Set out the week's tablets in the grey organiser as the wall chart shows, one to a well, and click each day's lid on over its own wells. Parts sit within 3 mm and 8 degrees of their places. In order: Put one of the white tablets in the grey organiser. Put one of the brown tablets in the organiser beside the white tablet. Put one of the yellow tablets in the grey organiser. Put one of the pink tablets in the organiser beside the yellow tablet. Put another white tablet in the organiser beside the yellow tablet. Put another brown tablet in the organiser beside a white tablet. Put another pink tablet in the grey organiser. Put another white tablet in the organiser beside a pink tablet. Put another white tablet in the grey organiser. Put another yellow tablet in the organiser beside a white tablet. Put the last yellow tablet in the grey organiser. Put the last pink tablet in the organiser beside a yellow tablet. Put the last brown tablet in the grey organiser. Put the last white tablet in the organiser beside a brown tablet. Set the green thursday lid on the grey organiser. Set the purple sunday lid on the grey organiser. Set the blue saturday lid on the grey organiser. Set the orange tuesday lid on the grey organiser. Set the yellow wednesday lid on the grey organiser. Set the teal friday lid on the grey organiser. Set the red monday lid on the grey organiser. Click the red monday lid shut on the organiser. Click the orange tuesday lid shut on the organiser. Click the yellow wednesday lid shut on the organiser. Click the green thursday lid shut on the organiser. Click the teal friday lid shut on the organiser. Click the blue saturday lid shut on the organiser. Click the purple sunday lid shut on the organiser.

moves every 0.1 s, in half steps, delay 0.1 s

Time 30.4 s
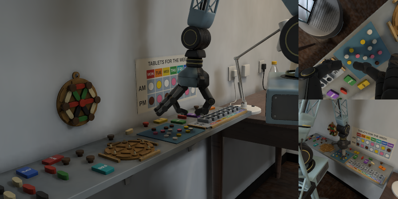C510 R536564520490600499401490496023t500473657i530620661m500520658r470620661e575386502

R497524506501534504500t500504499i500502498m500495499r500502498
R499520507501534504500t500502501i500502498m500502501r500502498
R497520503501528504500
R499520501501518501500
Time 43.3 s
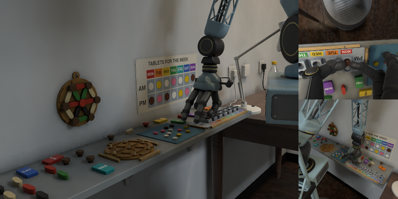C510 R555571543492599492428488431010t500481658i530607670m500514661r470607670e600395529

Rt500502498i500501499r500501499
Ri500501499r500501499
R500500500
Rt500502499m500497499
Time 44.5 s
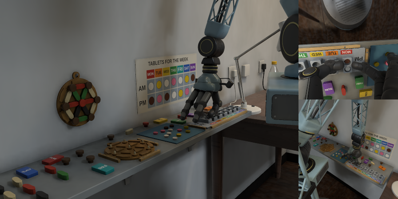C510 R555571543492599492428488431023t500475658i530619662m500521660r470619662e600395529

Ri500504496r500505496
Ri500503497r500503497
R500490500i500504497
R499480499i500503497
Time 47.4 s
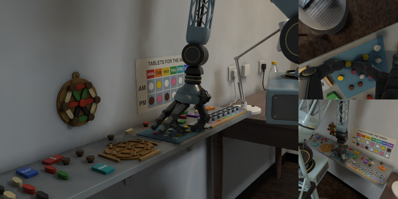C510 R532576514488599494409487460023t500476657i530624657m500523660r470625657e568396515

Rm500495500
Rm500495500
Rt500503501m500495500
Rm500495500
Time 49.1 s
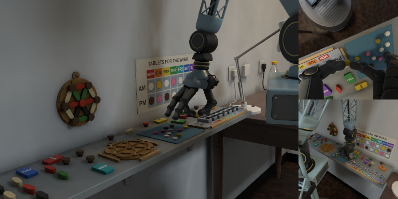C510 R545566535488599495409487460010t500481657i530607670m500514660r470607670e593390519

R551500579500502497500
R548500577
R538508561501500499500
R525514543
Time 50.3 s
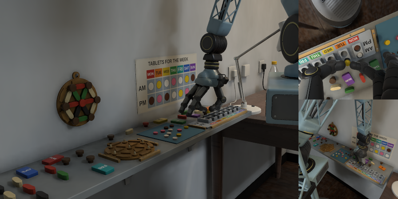C510 R558568555490599495409489460010t500481657i530606670m500514660r470607670e602394528

R500512500i500502499
R500506500r500502499
hold
Ri500501499
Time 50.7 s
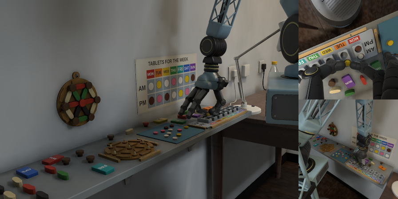C510 R558571556490599495409489460010t500481657i530608669m500514660r470608670e601396530

Ri500501499r500501499
hold
Rt500501500m500499500
Rt500499500i500499501m500501500r500500501
hold
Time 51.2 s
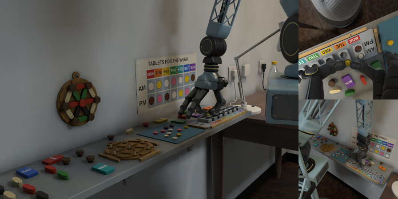C510 R558571556490599495409489460010t500481657i530609668m500514661r470610668e601396530

Rt500498500m500501500r500499501
Rt500496500i500508495m500506500r500506495
Rt500494500i500512491m500508499r500508494
Rt500496500i500512491r500511491
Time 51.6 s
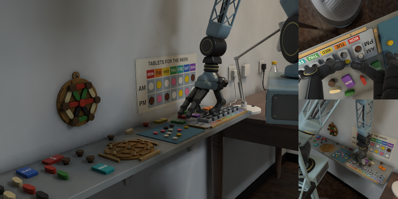C510 R558571556490599495409489460016t500478657i530613667m500518660r470612667e601396530

Ri500508493r500509492
Ri500505496m500501500r500507494
Ri500503497
R500492500
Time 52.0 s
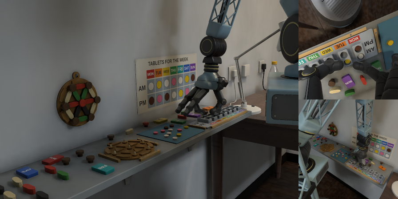C510 R558571556490599495409489460024t500475657i530623658m500522660r470624658e601396530

R499482499i500501499r500501499
R493476490500494500500
R483474480500484500500
R468482465500470500500
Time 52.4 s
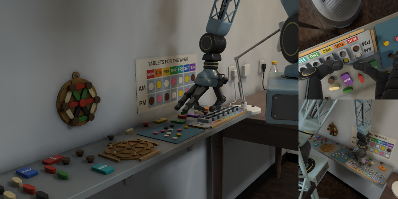C510 R556566554490599495411489455024t500475657i530625657m500522660r470624657e602393527

R455492449499458501500
R446500443499452501500
R445500442499452501500
R446500440499452501500
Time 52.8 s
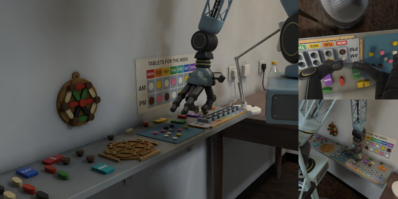C510 R547566544492599492428488432024t500475657i530624657m500522660r470625657e599393526

R448500442499450501500
R448500442499450501500
R446500440497452500500
R448506442497454500500
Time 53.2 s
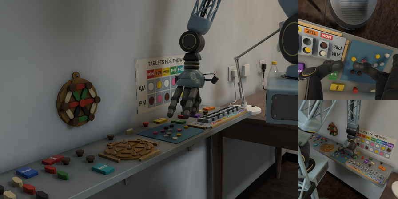C510 R534566529496599488461488409024t500475657i530624657m500522660r470625657e590395526

R449514446497454503500
R459520456499464501500
R472520469499476501500
R484514482499486501500
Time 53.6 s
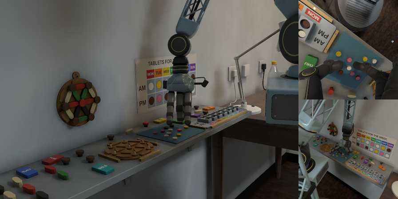C510 R526569520499599487487487402024t500475657i530624657m500522660r470625657e581399528

hold
hold
R503520500
R503538500
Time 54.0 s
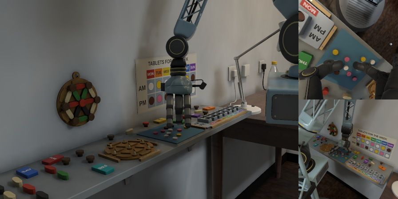C510 R525571519498599486490486401024t500475657i530624657m500522660r470625657e579400529

R501536501
R500518500
R501506499
hold
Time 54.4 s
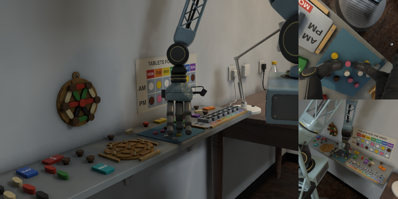C510 R525576519498599486489486402024t500475657i530624657m500522660r470625657e576403531

R500502500t500500501
hold
Rt500501501m500499500
Rt500504501m500496500
hold
Rt500504501m500496501
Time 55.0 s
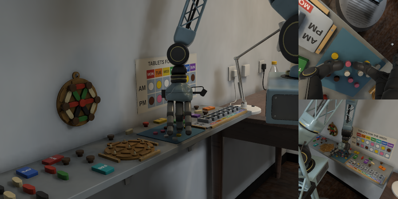C510 R525576519498599486489486402020t500478657i530624657m500520660r470625657e575403531

Rt500503501m500496501
Rm500495500
Rt500503501m500495500
Rt500500501m500498499
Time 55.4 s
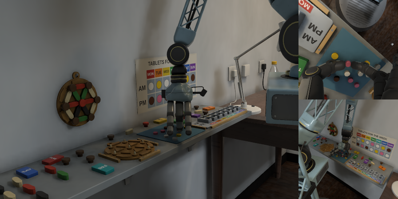C510 R525576519498599486489486402011t500481658i530624657m500516660r470625657e575403531

Rt500500499i500498502m500497498r500498502
Ri500494505m500496498r500494505
Rt500502499i500493506m500496498r500493506
R500494500i500492506r500492506
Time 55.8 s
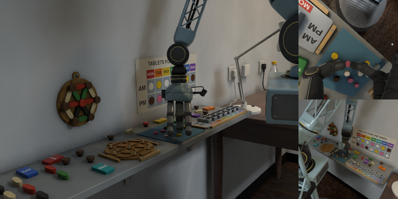C510 R525576519498599486489486402011t500481657i530622659m500515660r470623659e575403531

R501484501i500492506r500492506
R513472510i500492506r500492506
R530464524i500492505r500493505
R549460541i500493504r500493505
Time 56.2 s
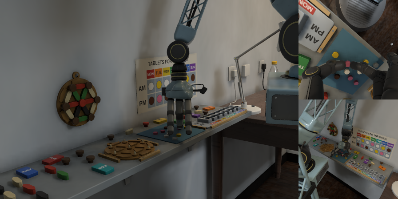C510 R527572520498599486490486401010t500481658i530611667m500515660r470612667e582400530

R563460553501500499500e574470486
R571474560e567476487
R575490561e561490502
R575500564
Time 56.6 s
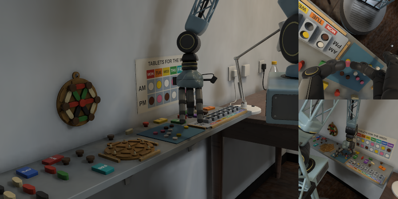C510 R541566532499599487489487401010t500481658i530606670m500515660r470606671e597395529

R575500564
R572500561503500500500
R569500558
R555508544
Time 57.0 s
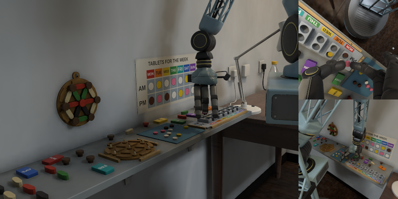C510 R557566545498599488490488401010t500481658i530606670m500515660r470606671e610396531

R538516530501500499500
R518514516
hold
hold
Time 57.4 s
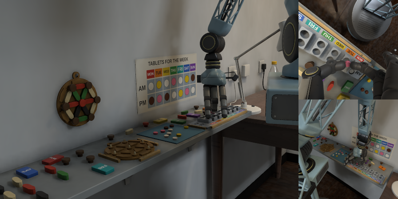C510 R564568551499599488490488401010t500481658i530606670m500515660r470606671e613397533

hold
R500508500
R500514503
R500516503m500497499r500501499
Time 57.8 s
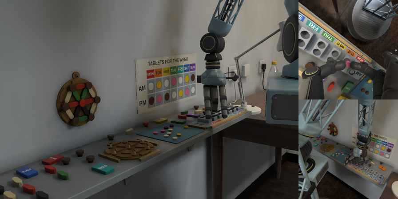C510 R564568551499599489489488401010t500481658i530606670m500515660r470606671e612398534

R499512501i500501500
Ri500502499r500502498
Rm500497499
Ri500502499r500502499
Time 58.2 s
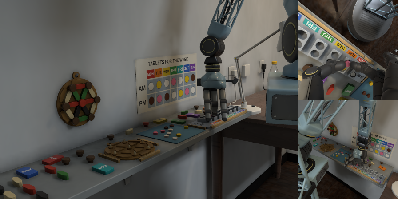C510 R564571551499599488490488401010t500481658i530607670m500515660r470607670e611399536

Rr500502499
Rm500498499
Rt500501500i500499500m500499500r500499500
Rt500499500i500498501m500501500
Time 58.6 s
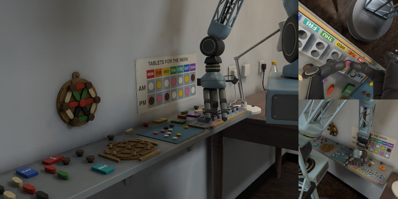C510 R564571551499599489489488401010t500481658i530609669m500515660r470608669e611399536

hold
Rt500498500m500502500
Rt500496500i500508495m500505500r500508495
Rt500494500i500512492m500507500r500510493
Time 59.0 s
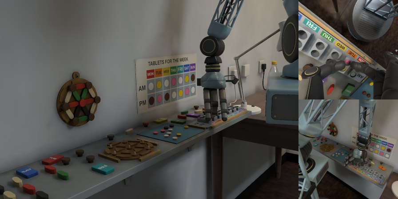C510 R564571551499599489489488401014t500479658i530609669m500517660r470609668e611399536

Rt500496500i500513491r500511493
Ri500509493r500509494
Ri500505495r500506495
R500498500i500503497r500503497
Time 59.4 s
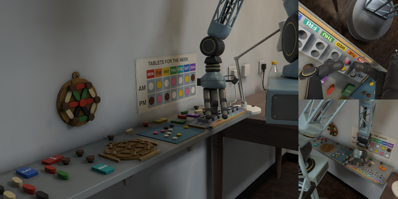C510 R564571551499599489489488401023t500476658i530622659m500522660r470622660e611399536

R500490500r500504496
R499482499r500505496
R484474487500506500500
R465474476500512500500
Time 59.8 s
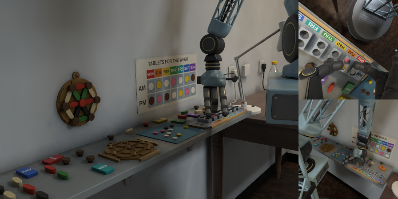C510 R563568551499599489489489401024t500475658i530624657m500522660r470623659e612398534

R436484459500520500500r500501499
R418494446499526499500
R408500439497528500500
R408500439499528501500
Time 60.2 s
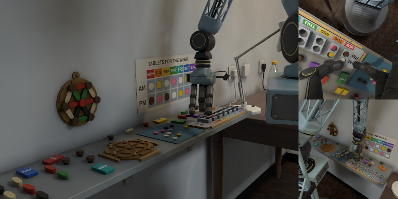C510 R549565542497599489473488404024t500475658i530624657m500522660r470625657e603395529

R410500440499528501500
R408502439499530501500
R411508442499528501500
R418514446499526501500
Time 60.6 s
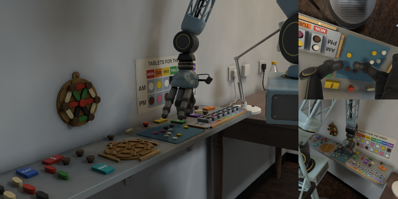C510 R527566527494599489451487414024t500475658i530624657m500522660r470625657e583395523

R435518457499520501500
R456520470499514501500
R479514484
R493506496
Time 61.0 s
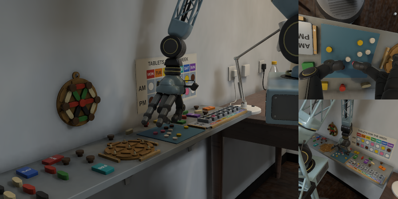C510 R517570520493599489442486420024t500475658i530624657m500522660r470625657e572397521

R500500500501500501500
R500498500
hold
R500502500
